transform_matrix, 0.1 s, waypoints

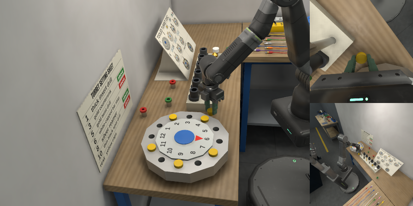R 483 -68 55, 0 0 -100, -46 89 0, 32. Base. Camera 781 919 895, -5 -80 -60, -98 16 -13
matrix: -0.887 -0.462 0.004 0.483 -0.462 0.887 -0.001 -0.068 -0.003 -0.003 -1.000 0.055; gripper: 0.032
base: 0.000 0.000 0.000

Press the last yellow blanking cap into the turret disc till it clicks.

matrix: -0.934 -0.357 -0.002 0.509 -0.357 0.934 0.001 -0.059 0.001 0.002 -1.000 0.114; gripper: 0.018
